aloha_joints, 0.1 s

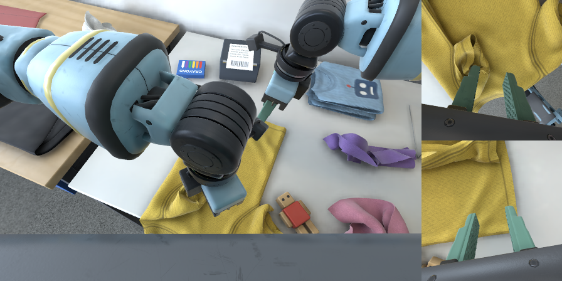R joints 126 37 -101 104 94 -73 1, 515 -130 874, 5 14 -99, 91 -42 -2, 35. L joints 120 12 -93 124 88 -89 48, 319 0 873, 1 2 -100, -90 -44 -2, 31. Torso joints 365. Base. Head 0 58. Camera 197 0 1252, 52 0 -85, 0 -100 0
[2.096, 0.207, -1.622, 2.164, 1.536, -1.551, 0.839, 0.29, 2.208, 0.638, -1.767, 1.808, 1.643, -1.273, 0.019, 0.32, 0.365, 0.000, 0.000, 0.000, -0.002, 1.020]

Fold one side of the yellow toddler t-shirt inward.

[2.091, 0.230, -1.625, 2.176, 1.531, -1.548, 0.701, 0.29, 2.207, 0.637, -1.767, 1.807, 1.643, -1.274, 0.019, 0.32, 0.366, 0.000, 0.000, 0.000, -0.002, 1.019]
